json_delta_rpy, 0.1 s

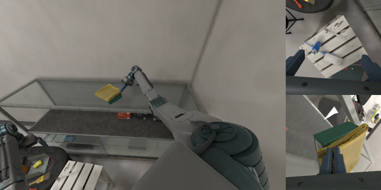R 767 -392 1107, 23 65 -73, -20 76 61, 2. L 724 239 990, 0 0 -100, 0 -100 0, 110. Camera 121 -59 1617, 58 -52 -62, -67 -75 0

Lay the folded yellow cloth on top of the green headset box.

{"right": {"position": {"x": 1.6, "y": -0.7, "z": -0.1}, "grip": 0.00}}
